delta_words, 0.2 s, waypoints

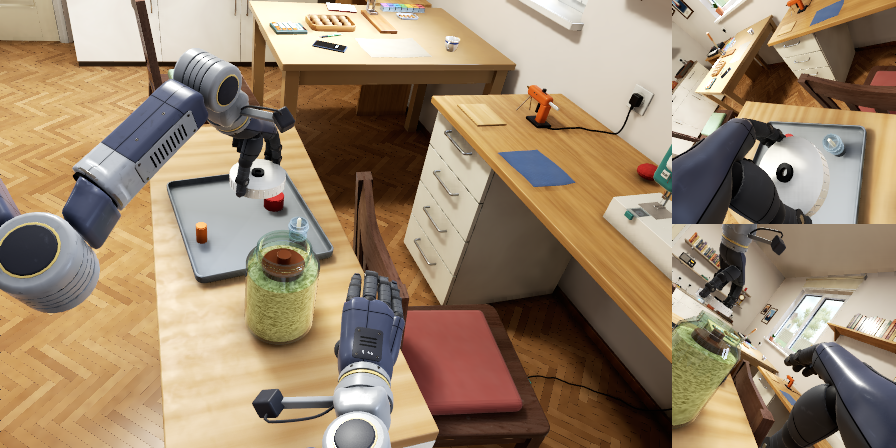R 95 557 497, 8 68 73, 7 -73 68, 96, tips 15 -12 123, 21 106 124, 4 106 125, -13 107 122, -28 104 102. L -74 510 765, 0 100 0, -39 0 -92, 87, tips 15 3 125, 24 -100 125, 6 -99 125, -10 -42 56, -22 -41 51. Base. Camera 1581, 8 62 78, 99 -12 0

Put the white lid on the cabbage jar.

R right 0 L right 20 up 16 near 48 ccw 6 close 15t501462499i498520502m500518499r500500500l501500500
